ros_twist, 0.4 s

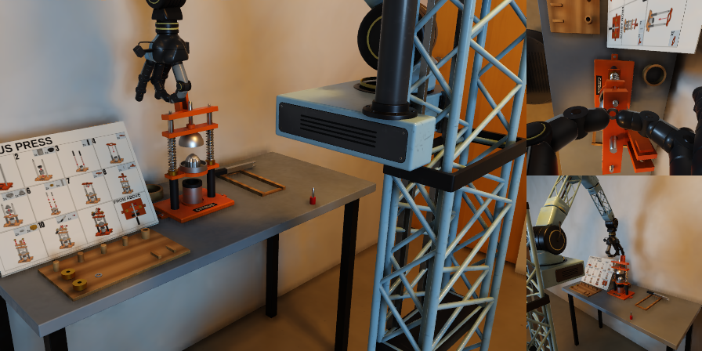R 656 138 332, 1 1 -100, 100 -1 1, 7, tips 0 -18 158, 30 104 172, 0 12 160, -30 100 173. Base. Camera -519 963 629, 66 -67 -34, -71 -71 1

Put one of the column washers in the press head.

twist: {linear: {x: 0.006, y: -0.003, z: -0.038}, angular: {x: 0.00, y: 0.00, z: 0.00}}
gripper: {position: 0.000}
thumb: {thumb_x: 0.000, thumb_y: 0.000, thumb_z: 0.000}
index: {index_x: 0.000, index_y: 0.000, index_z: 0.000}
middle: {middle_x: 0.000, middle_y: 0.000, middle_z: 0.000}
ring: {ring_x: 0.000, ring_y: 0.000, ring_z: 0.000}
cmd_vel: {linear: {x: 0.000, y: 0.000}, angular: {z: 0.000}}
